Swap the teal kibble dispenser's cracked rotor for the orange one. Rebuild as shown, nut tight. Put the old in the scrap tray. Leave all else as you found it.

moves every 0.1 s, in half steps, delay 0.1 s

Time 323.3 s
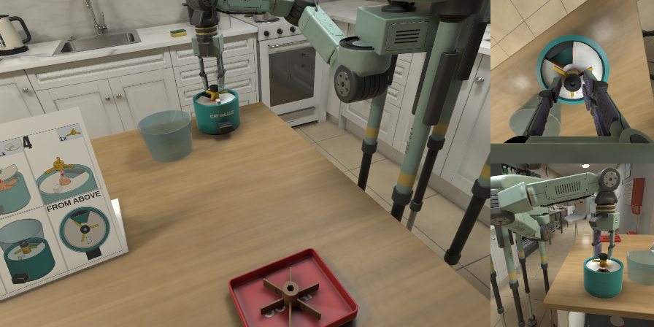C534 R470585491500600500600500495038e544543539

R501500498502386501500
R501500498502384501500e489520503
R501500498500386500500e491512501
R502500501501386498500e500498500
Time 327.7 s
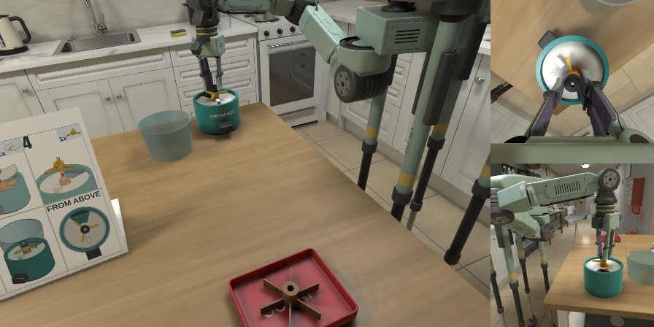C534 R470585491500600500412500548027e545541539

R500502500501614498500e496506501
R500502500500616500500e498500499
R500502500500614500500e500498500
R500502500500614500500e501496498
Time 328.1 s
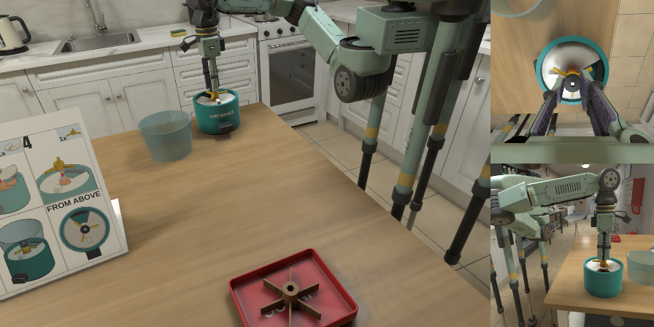C534 R470585491500600500477500597027e544541539

R500502500500616500500e497504501
R500502500500616500500e498502499
R500502500500614500500e498502499
R500502500500616500500e497506501
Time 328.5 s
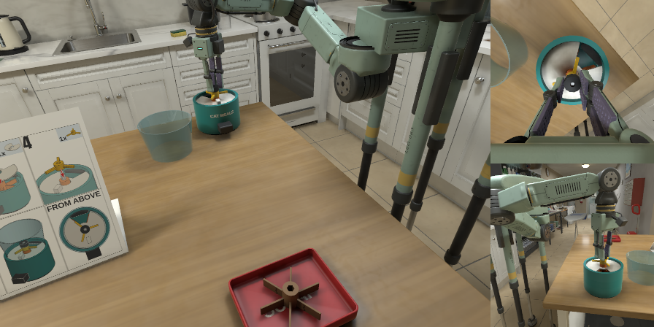C534 R470585491500600500556500583027e544541539

R500502500500616500500e500500500
R500502500500616500500e500498500
R500502500500614500500e503494499
R500502500500606500500
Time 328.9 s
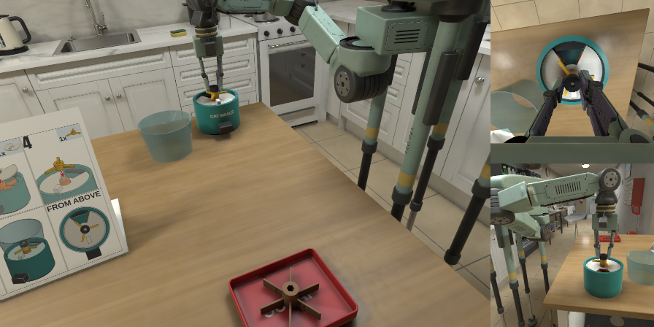C534 R470585491500600500599500513027e544541539

R500502500500570500500
R500502500500528500500
hold
hold
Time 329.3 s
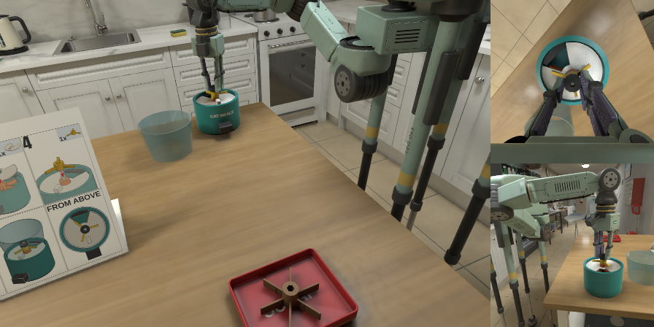C534 R470585491500600500593500463027e546538538

R498502499500498500510
hold
hold
hold
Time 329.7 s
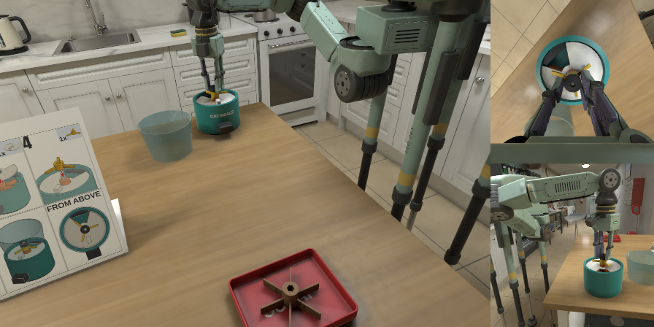C534 R470585491500600500593500463033e546538538

R500498500500492500500
R500500500500454500500
R501500498500412500500e483540513
R501500498500390500500
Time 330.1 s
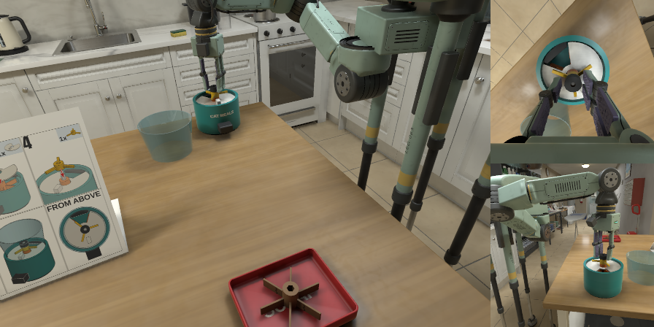C534 R469585491500600500597500476037e545539538

R500500500500386500500
R500500500500386500500
R501500498500386500500e491518503
R501500498500384500500
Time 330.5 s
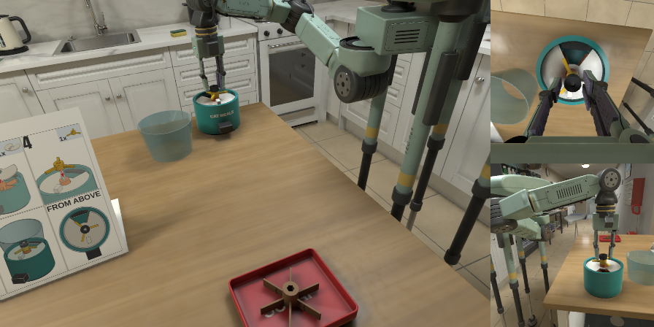C534 R470585491500600500584500554037e541549541

R502500501500384500500e502498501
R502502501500384500500
R502500501500384500500e504492499
R501500498500386500500e500500500
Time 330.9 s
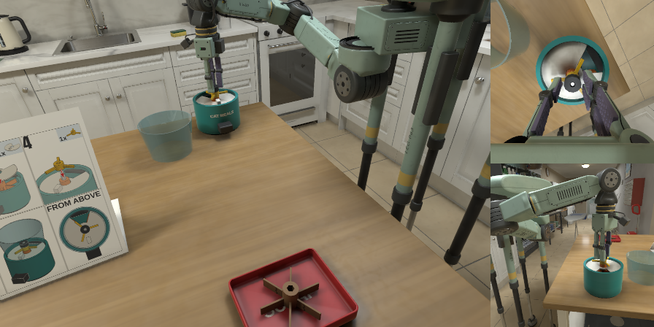C534 R470585491500600500516500599037e540550541

R500498500500388500500e503494499
R502500501500384500500e497506501
R501500503500384500500e504496499
R500502500500384500500e498502499
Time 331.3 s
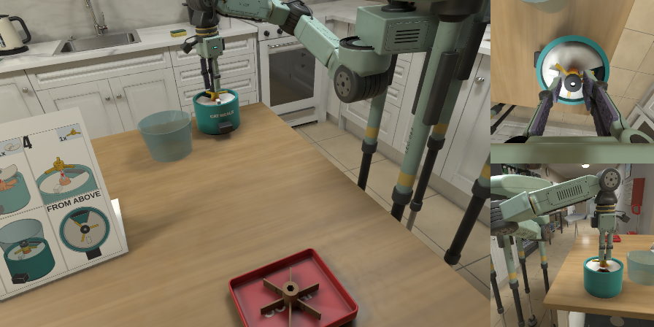C534 R470585491500600500438500579037e540550541

R500500500500384500500e503496499
R500500500500386500500e497506501
R501500503500384500500e504498501
R499500502500386500500e497504501
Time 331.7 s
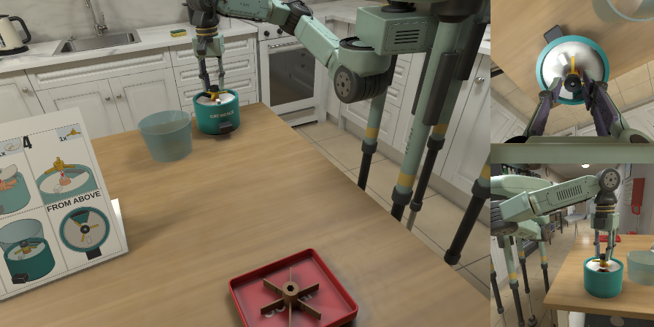C534 R470585491500600500400500507037e541550541

R499500502500386500500e501496498
R498500499500384500500e496504499
R500500500500386500500e501496498
R500500500500386500500e497504501
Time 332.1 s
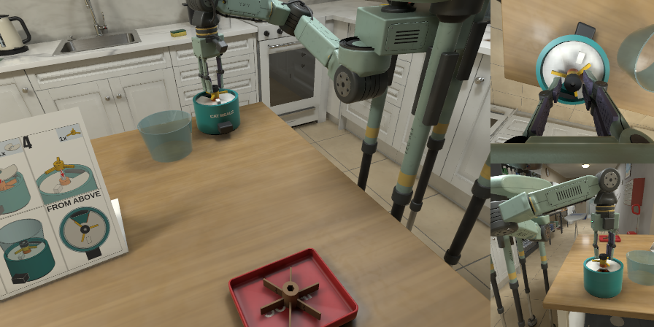C534 R470585491500600500428500430037e541550541

R499500502500396500500e503492499
R498500499500432500500
R500500500502472501500e505488497
hold
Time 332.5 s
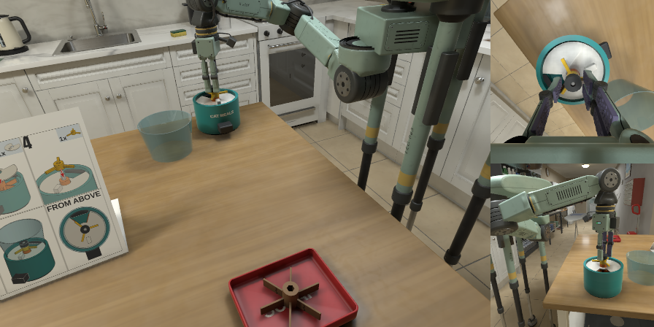C534 R470585491500600500487500401037e541550541

R500500500500500500484
hold
hold
hold
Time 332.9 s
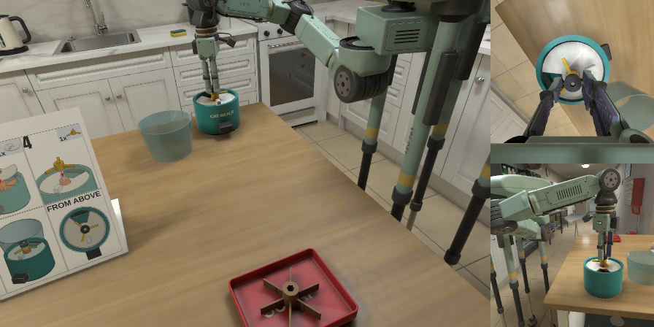C534 R470585491500600500492500400033e541549541

hold
hold
hold
R500500500500500500490
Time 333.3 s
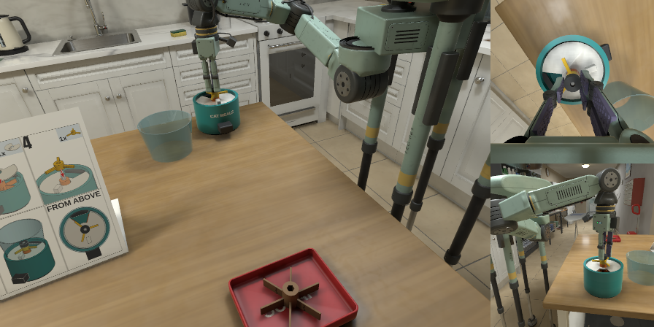C534 R470585491500600500492500400028e541549541

R500500500500508500500
R502500501500546500500
R502500501500588500500
R502500501500610500500
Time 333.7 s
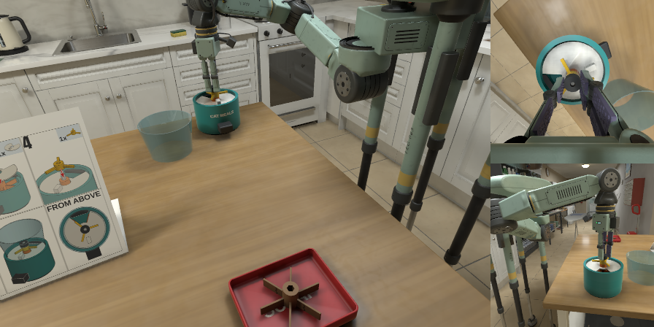C534 R470585491500600500479500402027e542548541

R502500501500616500500e515470492
R502500501500614500500e508482494
R501500498500616500500e500500500
R501500498500616500500
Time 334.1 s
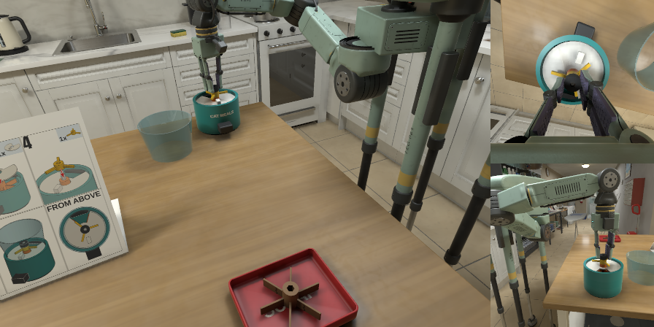C534 R470585491500600500415500448027e545542539

R501500498500616500500e500498500
R501500498500614500500e500502500
R501500498500616500500e497506501
R501500498500616500500e497506501
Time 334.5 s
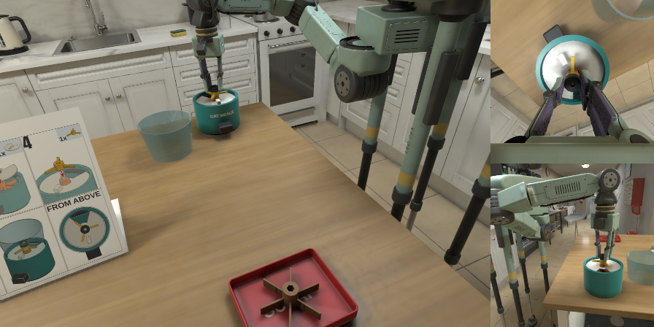C534 R470585491500600500402500518027e545541539

R501500498500616500500e499502502
R500500500500618500500e497504501
R498500499500616500500e501494498
R498500499500614500500e498500499
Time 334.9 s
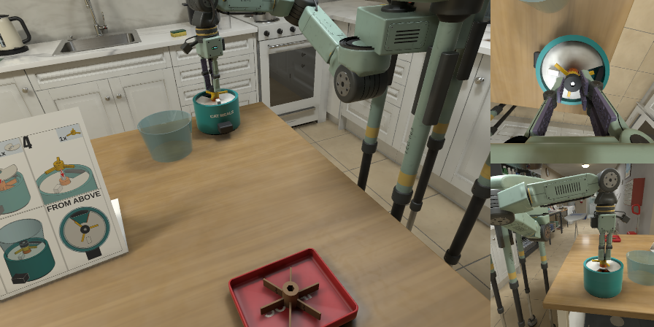C534 R470585491500600500457500590027e544542539

R498500499500612500500e501498498
R498500499500614500500e498502499
R498500499502616501500e497504501
R498500499500614500500e498500499
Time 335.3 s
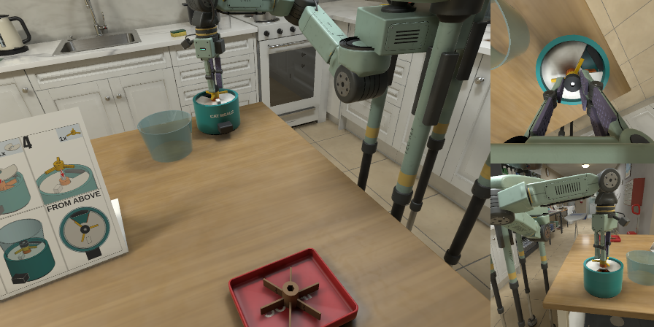C534 R470585491500600500538500592027e544541539

R500500500500614500500e501496498
R499500502500616500500e503494499
R499500502500616500500e497504501
R499500502500616500500e501492496
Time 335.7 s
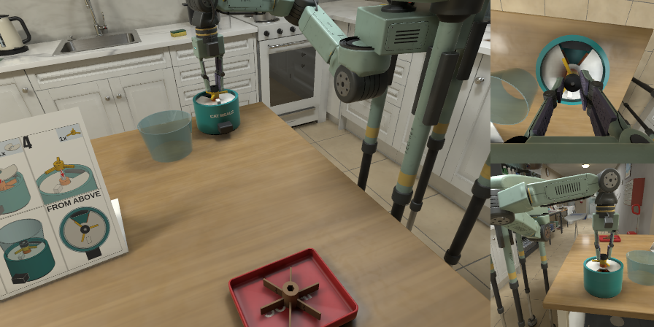C534 R470585491500600500594500535027e545541539

R499500502500608500500e504488495
R500500500500570500500
R500500500500526500500
hold
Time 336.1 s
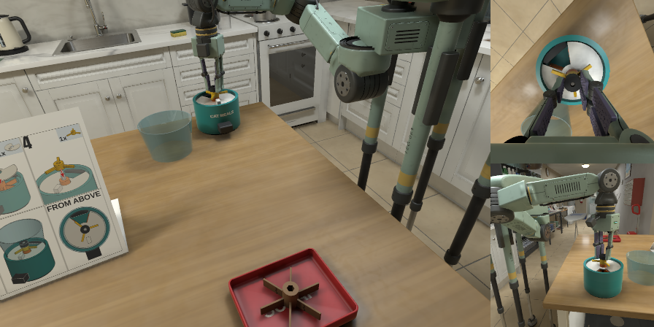C534 R470585491500600500594500465027e545540538

hold
R500500500500500500510
hold
hold
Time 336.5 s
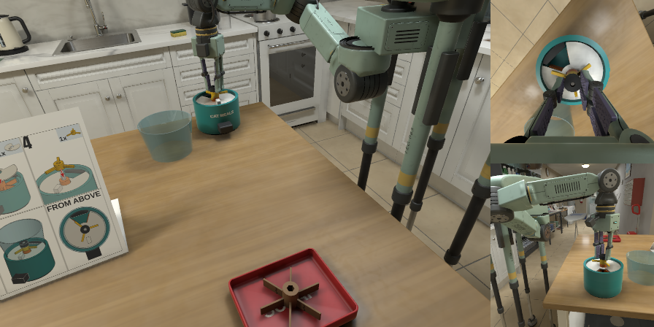C534 R470585491500600500593500463029e545539538

hold
R500500500500492500500
R500500500500454500500
R500500500500412500500e479542512
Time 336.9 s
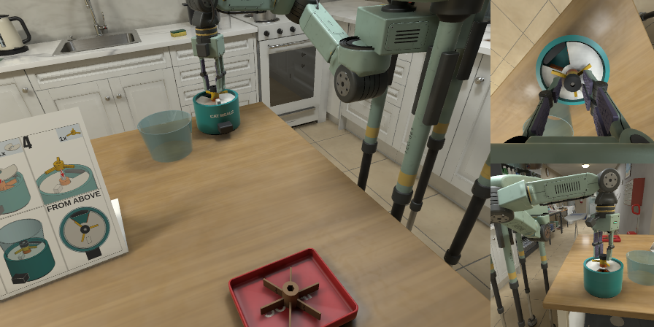C534 R470585491500600500595500468037e545540538

R498502499500390500500
R498502499500386500500
R501500498500386500500
R501500498500384500500e495512503
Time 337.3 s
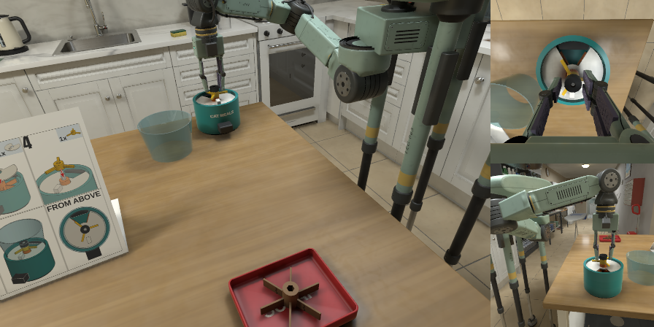C534 R469585491500600500589501545037e541548541

R503500499503386499500e498500499
R502498501502384501500e503492499
R500500500500384500500e500502500
R500500500500384500500e501496498
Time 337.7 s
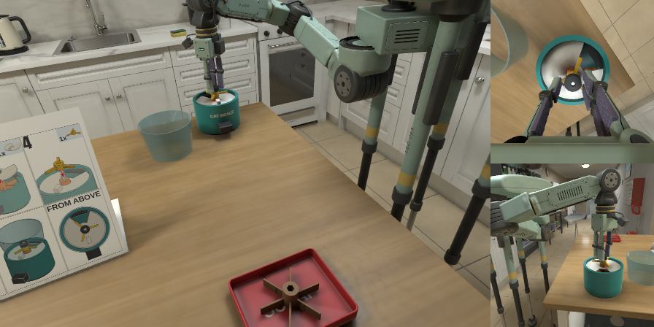C534 R470585491500600500526500596037e540550541

R503500499500386500500e500502500
R502500501500386500500e502498501
R501500503500384500500e499504502
R499500502500386500500e500498500
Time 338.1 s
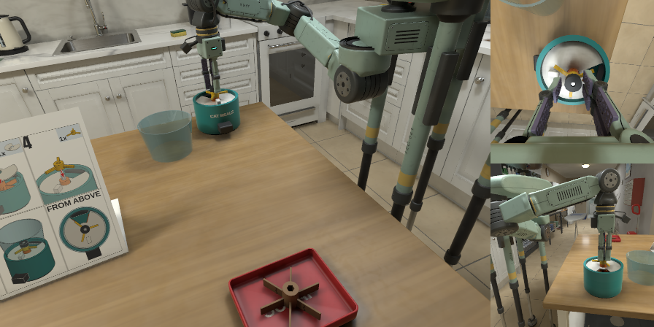C534 R470585491500600500447500585037e540550541

R500500500500384500500e504494499
R500500500501384498500e503496499
R502500501501386498500e501496498
R500500500500386500500e500500500
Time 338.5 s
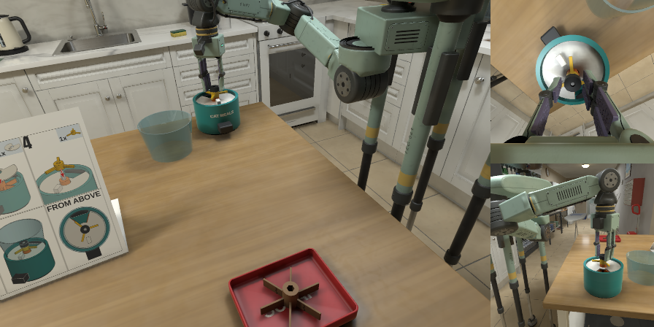C534 R470585491500600500402500518037e541550541

R499500502500384500500e502498501
R499500502500384500500e499504502
R499500502500386500500e500500500
R500500500500384500500e498502499
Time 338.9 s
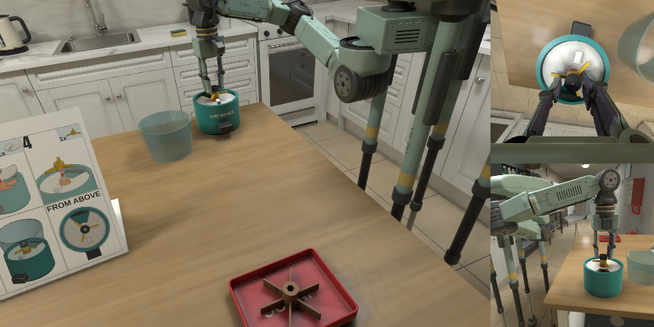C534 R470585491500600500421500439037e541550541

R500500500500384500500e499496497
R498500499500392500500e498500499
R499500502500432500500
R500500500
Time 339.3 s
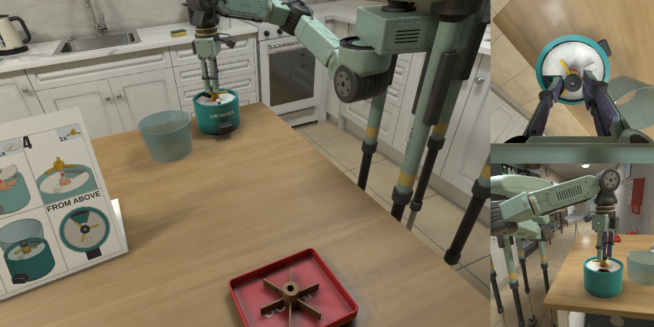C534 R470585491500600500487500401037e541550541

hold
R500500500500500500482
R500500500
hold
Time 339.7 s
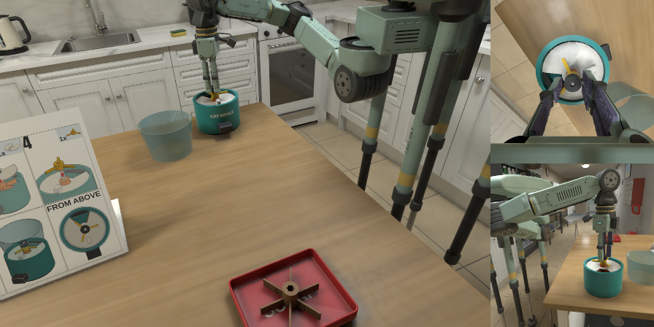C534 R470585491500600500492500400033e540551541

hold
hold
hold
hold
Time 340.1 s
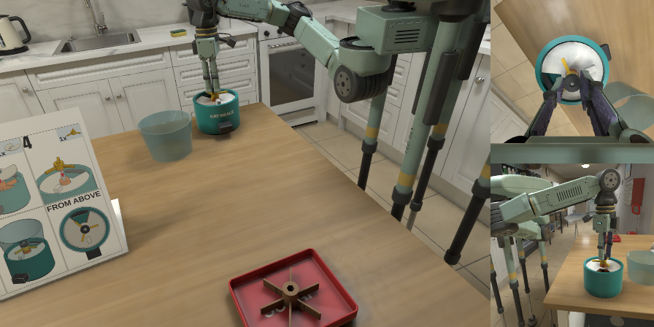C534 R470585491500600500492500400027e540551541

hold
R499500502500508500500
R499500502500544500500
R501500503502584501490e517464493
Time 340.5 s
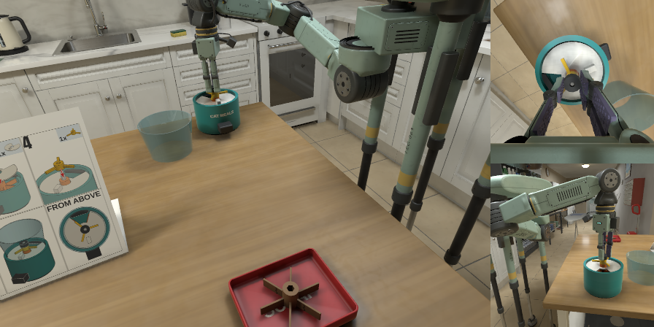C534 R470585491500600500487500401027e540551541

R501500503500602500500
R502500501500606500500
R502500501501610498500e514470490
R502500501500610500500e508482494
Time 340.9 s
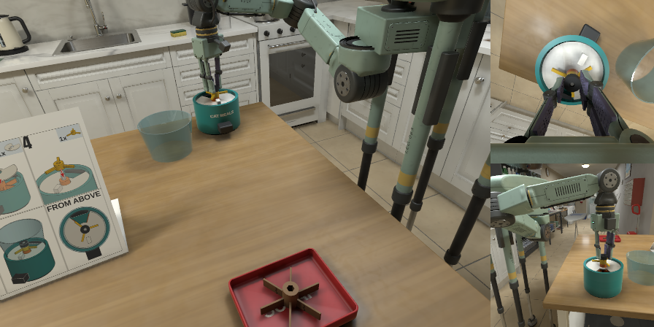C534 R470585491500600500425500434027e544543540

R502500501500610500500e499504502
R502500501500610500500
R502500501500610500500e498502499
R503500499501610498500e497504501
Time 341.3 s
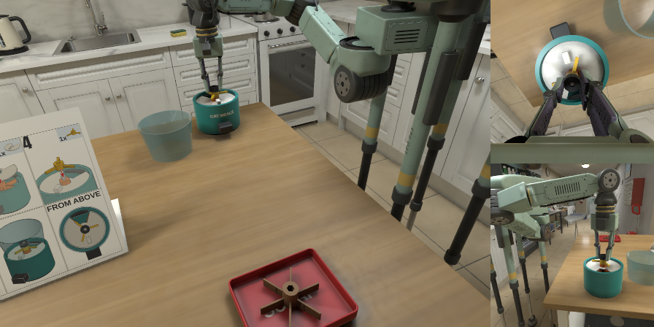C534 R470585491500600500400500507027e545541539

R503500499500608500500e494506500
R503500499500606500500e501496498
R501500498500608500500e498500499
R501500498500610500500e501496498
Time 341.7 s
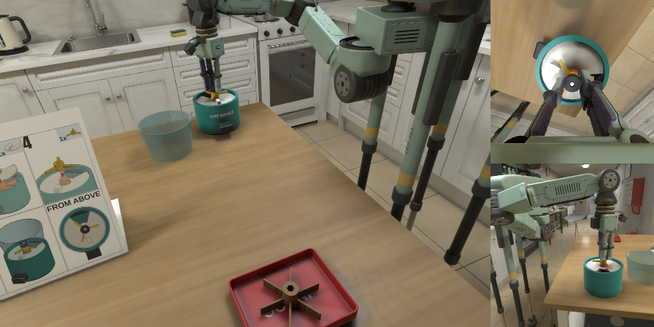C534 R470585491500600500434500575027e545542539

R501500498500608500500e498500499
R501500498500606500500e496506501
R501500498500606500500e498502499
R499500497500606500500e498500499
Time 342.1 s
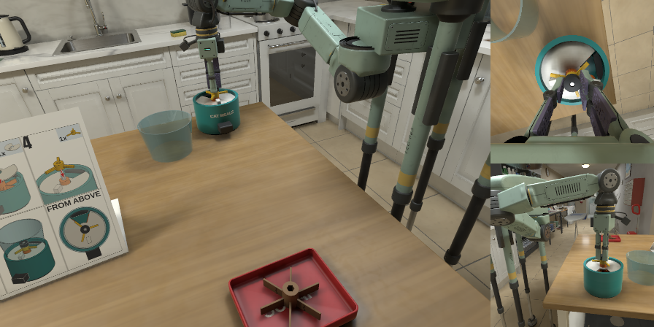C534 R470585491500600500506500600027e544542539

R499500497500608500500e501496498
R498500499500608500500e498500499
R498500499500606500500e501496498
R498500499500606500500e500498500
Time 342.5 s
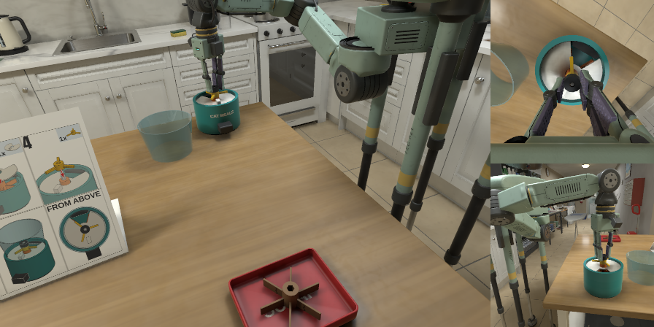C534 R470586491500600500574500567027e544542539

R498500499500600500500e500500500
R498500499500588500500e497506501
R498500499500578500500e495510503
R498500499500564500500
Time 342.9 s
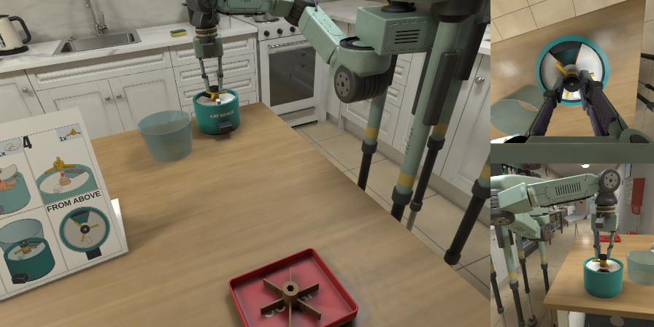C534 R470586491500600500600500504027e544542539

R498500499500552500500
R497500501500542500500
R497500501500528500500
R499500502500514500500
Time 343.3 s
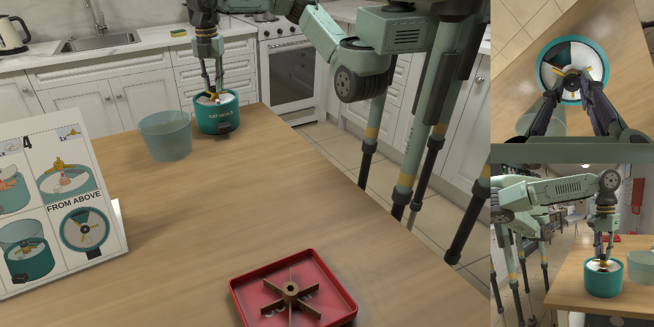C534 R470586491500600500596500472028e545540538

hold
hold
R499500502500506500514
hold
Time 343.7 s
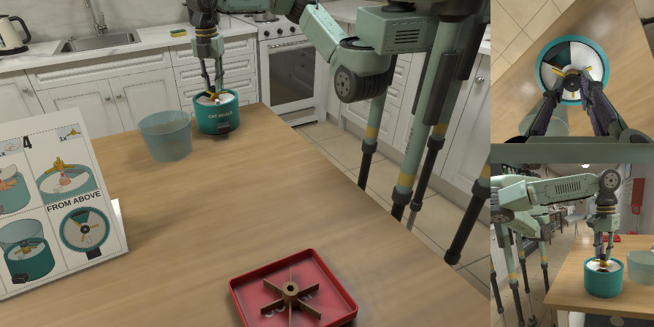C534 R470586491500600500596500470028e545540538

R500500500
hold
hold
hold
R500494500
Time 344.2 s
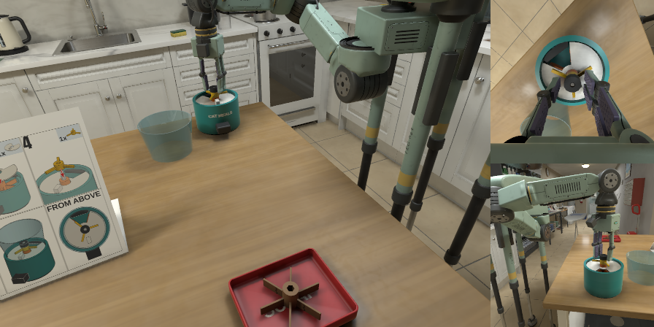C534 R470586491500600500595500468042e545540538

R500482500
R497464495501492503500
R492446487501480504500
R483452467502466507500
